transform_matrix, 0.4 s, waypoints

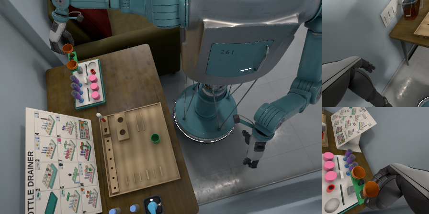R -66 -730 929, 0 -1 -100, 74 -67 1, 42, tips 15 16 125, 24 73 125, 6 73 125. L 420 37 881, -28 0 -96, -96 0 28, 96, tips 15 12 123, 21 -106 124, 4 -106 125. Base. Camera 592 -231 1717, -39 -6 -92, 1 100 -7
right matrix: 0.674 0.739 0.002 -0.066 0.739 -0.674 -0.008 -0.730 -0.005 0.007 -1.000 0.929; gripper: 0.042; thumb: 0.015 0.016 0.125; index: 0.024 0.073 0.125; middle: 0.006 0.073 0.125
left matrix: -0.001 -0.959 -0.283 0.420 -1.000 0.001 0.000 0.037 0.001 0.283 -0.959 0.881; gripper: 0.096; thumb: 0.015 0.012 0.123; index: 0.021 -0.106 0.124; middle: 0.004 -0.106 0.125
base: 0.000 0.000 0.000

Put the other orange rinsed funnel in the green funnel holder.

right matrix: 0.674 0.739 0.023 -0.066 0.739 -0.674 -0.013 -0.732 0.006 0.026 -1.000 0.915; gripper: 0.028; thumb: 0.015 0.023 0.124; index: 0.023 0.070 0.125; middle: 0.006 0.069 0.124
left matrix: -0.001 -0.959 -0.283 0.421 -1.000 0.001 0.000 0.037 0.001 0.283 -0.959 0.881
